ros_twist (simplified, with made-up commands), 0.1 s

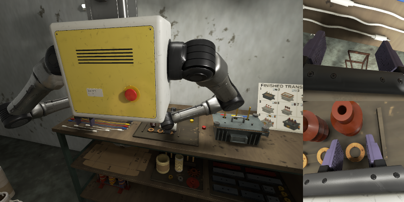R 366 -122 38, 68 -5 -73, -8 -100 0, 44. L 311 440 61, 0 0 -100, 0 -100 0, 94. Base. Camera -451 -207 573, 90 22 -38, 22 -97 -4

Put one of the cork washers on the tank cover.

right_twist: {linear: {x: 0.000, y: 0.000, z: 0.000}, angular: {x: 0.00, y: 0.00, z: 0.00}}
right_gripper: {position: 0.044}
left_twist: {linear: {x: 0.000, y: 0.000, z: 0.000}, angular: {x: 0.00, y: 0.00, z: 0.00}}
left_gripper: {position: 0.094}
cmd_vel: {linear: {x: 0.000, y: 0.000}, angular: {z: 0.00}}
